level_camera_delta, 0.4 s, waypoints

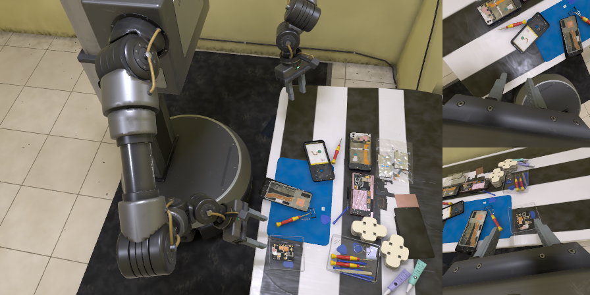R 43 1093 431, 76 64 -8, -10 -1 -100, 73. L 183 1017 885, 18 95 -25, -80 0 -60, 40. Camera 1203, -6 83 55, 100 7 0

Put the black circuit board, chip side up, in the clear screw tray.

done
